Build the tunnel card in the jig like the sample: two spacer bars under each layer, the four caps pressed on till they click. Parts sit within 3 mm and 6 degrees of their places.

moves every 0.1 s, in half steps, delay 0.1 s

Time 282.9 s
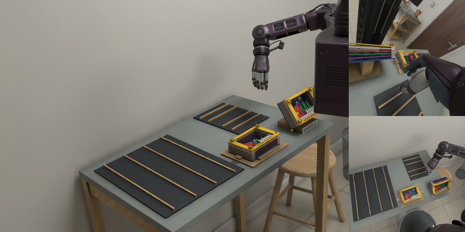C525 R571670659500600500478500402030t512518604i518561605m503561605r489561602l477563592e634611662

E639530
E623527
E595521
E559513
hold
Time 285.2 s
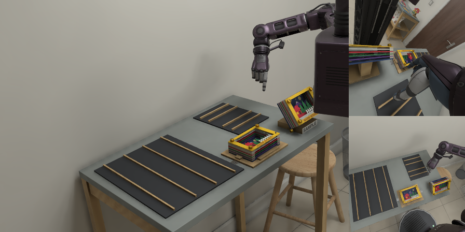C525 R571669658500600500472500404045t513501605i513580605m505537563r492533555l482533550e634611662

R493468489500532500500t500512500i500487500
R492468488500532500500t500513500i500487500
R492470488500530500500t500512500i500488500
R495478493500520500500t500502500i500498500m500500499
R498490496t500499500i500498500
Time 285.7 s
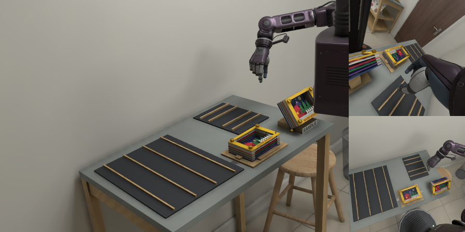C525 R569661656500600500447500415018t513518605i513561605m505536563r492533555l482533550e641609660

Rt500500499i500498500
Rt500506499i500492499m500500499r500500499
Rt500501500i500499500m500500501r500501500
Rt500505499i500496499m500501500
Rt500499500i499500500m500500501r500500501 B498505495
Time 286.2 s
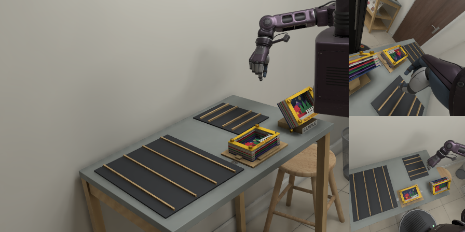C525 R569660656500600500446500416014t513520604i513558605m505536562r492534555l482533550e642609660

Rt500504499i500495499m500500499r500500499 B494513486
Rt500499501i500501501m500500501r500499500 B490524474
Rt500503500i500498500m500500501 B487534464
Rt500499501i500502501m500500501r500500501 B484543455
B481550448
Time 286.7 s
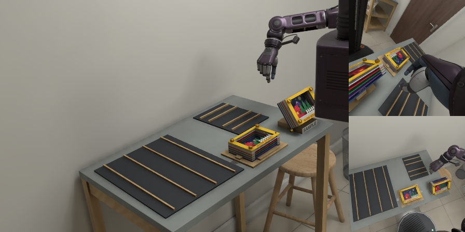C525 R577660648500600500439500421011t513522604i513556605m505536562r492533555l482533550e648609649

B479556441
B478561436
B477563433
B477564433
B477562435
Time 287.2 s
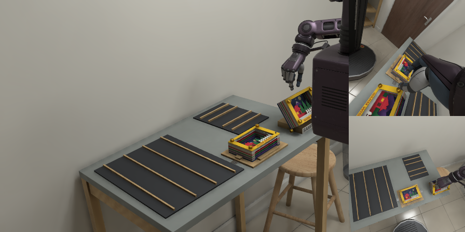C525 R594660622500600500422500437013t512521605i513557606m505536563r492534556l482533550e663609608

B478559438
B480554443
B483547450
B485539458
B488530468
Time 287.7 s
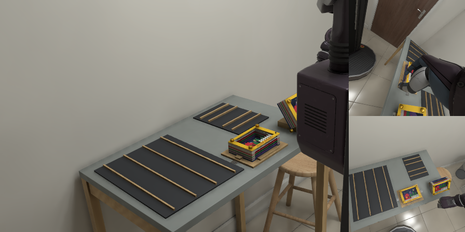C525 R604660595500600500411500455013t513521605i513557606m505536563r492534556l482533550e669609565

B492520479
B496510489
hold
hold
hold
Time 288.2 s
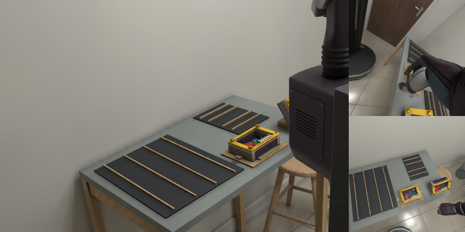C525 R606660588500600500408500460013t513521605i513557606m505536563r492534556l482533550e669609551

hold
hold
hold
hold
R496522504512508505500
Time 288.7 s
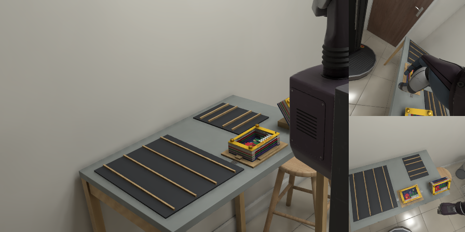C525 R605660588500600500409500460013t513521605i513557606m505536563r492534556l482533550e668609551

R493544509523516508500
R493552511529520509500
R493550509531520509500
R491548509533520509500
R491546509534520507500
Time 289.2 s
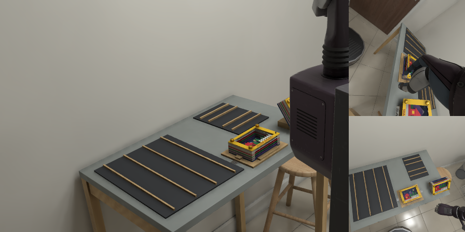C525 R604671592495597522404501474013t513521605i513557606m505536563r492534556l482533550e673612547

R493544511532520505500
R491544511532520505500
R491538511530518505500
R491532511526514502500
R491530511526514500500
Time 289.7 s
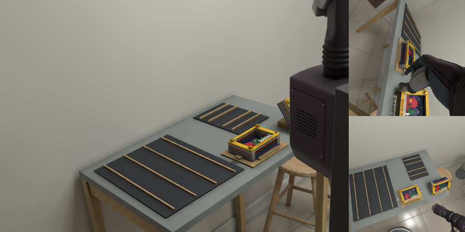C525 R602682596497587549400501491013t513521605i513557606m505536563r492534556l482533550e675615543

R489530511524514500500
R487528511524514500500
R487530517526516498500
R486534523530518499500
R484534529532520497500
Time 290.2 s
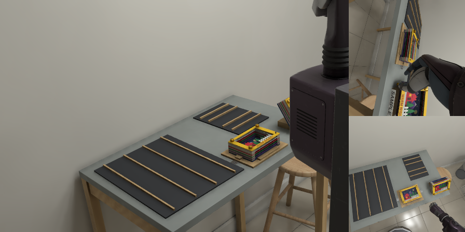C525 R600691600505574567400503505013t513521605i513557606m505536563r492534556l482533550e672621546

R481536533534520497500
R479536536535520495500
R478538540535520493500
R476536544527516492500
R476534550
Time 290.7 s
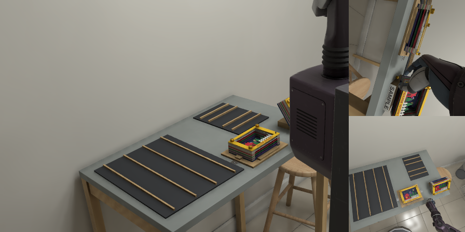C525 R595700610521552583403503523013t513521605i513557606m505536563r492534556l482533550e663636552

R480524542504502498500
R490510521
hold
hold
hold
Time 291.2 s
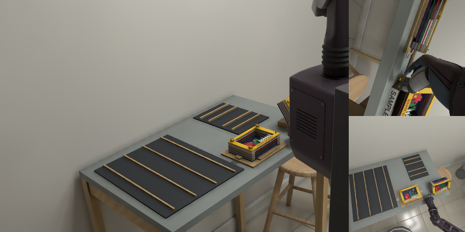C525 R593704617523549584403503525013t513521605i513557606m505536563r492534556l482533550e656642555

hold
R497504510502502496500t500502500i500498500
R496510522507504491500
R496514528507504489500
R496514526507504489500
R494508520505504492500
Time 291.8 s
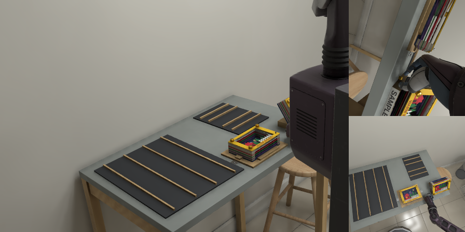C525 R592706621528544585404507527011t513523605i513556606m505536563r492534556l482533550e652644556

R495504516504504496500
R493502513504504498500
R491502511502502498500
R491502511502502496500
R493502511502504496500
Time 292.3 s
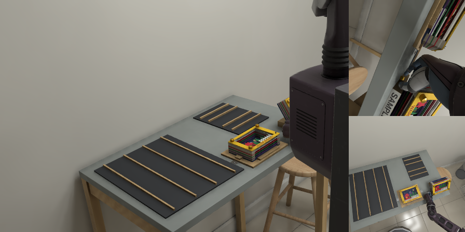C525 R591707626532540586405510531010t513523605i513556606m505536563r492534556l482533550e647646558

hold
hold
hold
hold
R498500504502500502500
R495500508504500504500
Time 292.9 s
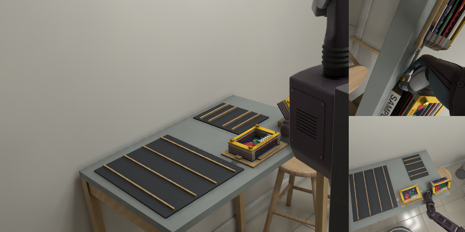C525 R590708628534539586406511532010t513523605i513556606m505536563r492534556l482533550e645647559

R493502509504502504500
R493502507
R496500504
R498498502502502500500
R498498502502512500500
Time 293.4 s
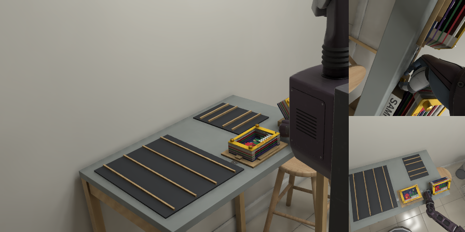C525 R589708630534538586406508533010t513523605i513556606m505536563r492534556l482533550e644649559

R498500504502522500500
R498500504502522498500
R500500504502520498500
Rt500499500
hold
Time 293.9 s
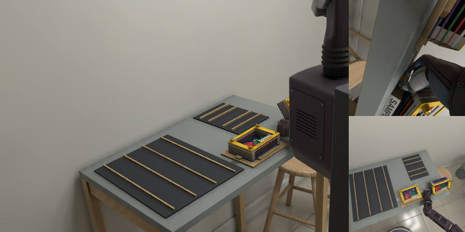C525 R589708631547536580412508548010t513524605i513556606m505536563r492534556l482533550e639652559

hold
R498498498
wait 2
Rt500505500i500494500
hold
Rt500505500i500493500
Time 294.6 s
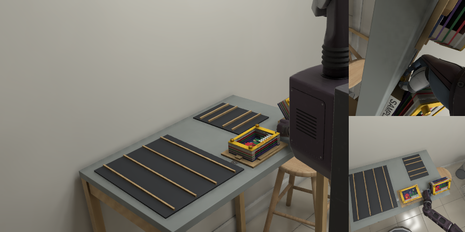C525 R590708631548536580413508549007t512525605i513553606m505536563r492534556l482533550e638652559

Rt500505500i501493500
Rt500505500i501493500
Rt500502499i500496498
Rt501506498i501492497m500500498r500500498l500500499
Rt501509497i501492497m500500497l501500498
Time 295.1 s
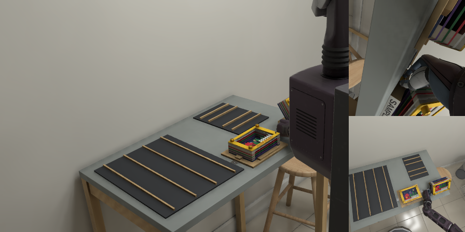C525 R590708631548536580413508549001t512527605i513546606m505536562r492534556l482533550e638652559

Ri501495498r500500497
Rt502509497i501496498m500500497l501500498
Ri501496498r500500498l500500498
hold
Ri500496498m500500497r500500498l500500498
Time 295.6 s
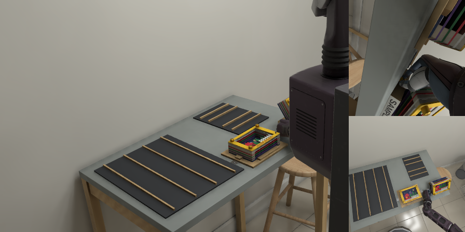C525 R590708631548536580413508549001t513527605i514544606m505537558r492534552l482533547e638652559

hold
Ri501496498r500500498l500501498
Ri501496498m500501498r500501498
hold
R498498496500498500500
R499498492500492500500
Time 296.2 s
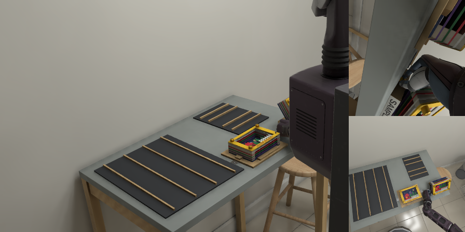C525 R590708631548536580413508549001t513527605i514544606m505538554r492534549l482534544e638652559

R501498486500486500500i500496498r500501499
R502496480500482500500
R504494476500482500500
R506494474498482500500
R506494472496482502500
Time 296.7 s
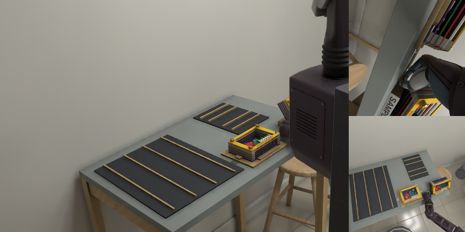C525 R590708627537537585407508537001t513527605i514544606m505538554r492535548l482534544e644650558

R507490470494484503500
R509484467488488503500
R511478465482490504500
R508480473484492505500
R503488484
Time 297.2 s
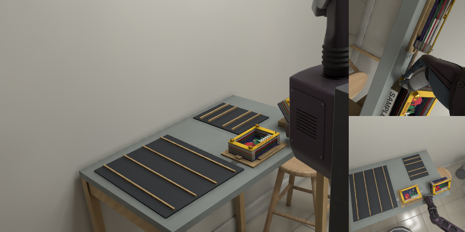C525 R592704619525547585403508524001t513527605i514544606m505538554r492535548l482534544e653644556

hold
hold
hold
R491478485498502500500
R482456474496504502500
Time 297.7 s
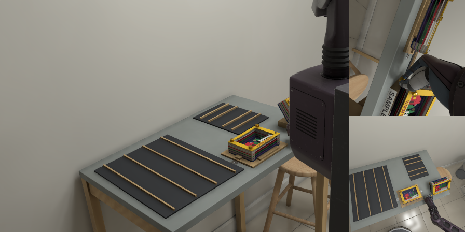C525 R592703618524549584403508523001t513527605i514544606m505538554r492535548l482534544e655642555

R474450476488512505500
R469456483479522508500
R465466489473526510500e472482528
R462472495473526512500i501497498
R462476501475526512500
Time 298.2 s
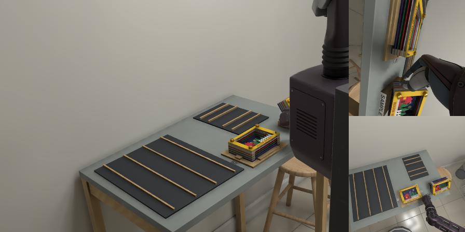C525 R585693613533563570407506537001t513527605i514544606m505538554r492535548l482534544e653637559

R461480505475526514500
R461484509477524516500
R461486511477526516500
R463490511479526516500
R463488513478526518500
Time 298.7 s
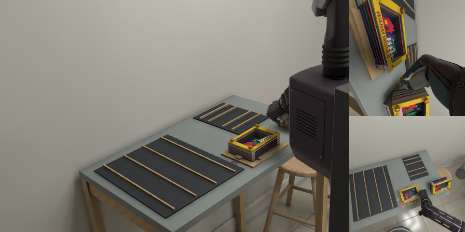C525 R575689614536581546418505557001t513527605i514544606m505538554r492535548l482534544e643636565

R465490511480526520500
R465490511480526520500
R467490511482524521500
R465490511484524523500
R465490511484526523500
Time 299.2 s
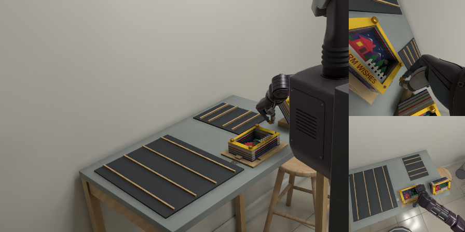C525 R566688617528594522433503574001t513527605i514544606m505538554r492535548l482534544e634637568

R463490511484526523500
R463488511486526525500
R461490511488526525500
R459490511490526525500e472504504
R459490511490524525500e472502504
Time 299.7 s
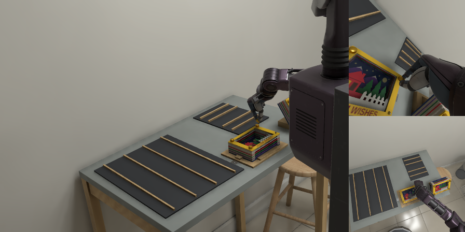C525 R556686620509600504452501588001t513527605i514544606m505538554r492535548l482534544e626639570

R473492506495514516500t502510497i500497498
hold
hold
hold
hold
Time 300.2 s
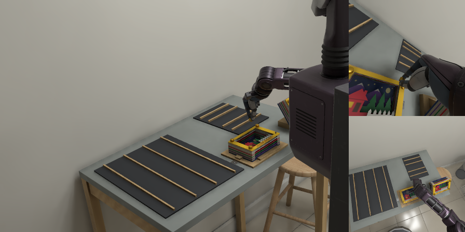C525 R551685621500600500460500592001t514527605i514544606m505538554r492535548l482534544e622639570

B500499501
B501495506
B502486515
B504476526
B507466537
B509458547
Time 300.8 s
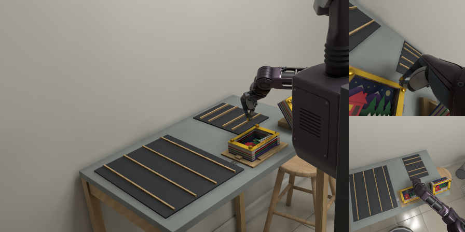C525 R549684622500600500456500590001t514527605i514544606m505538554r492535548l482534544e622639575

B510451555
B511446561
B513442564
B513440566
B513440568
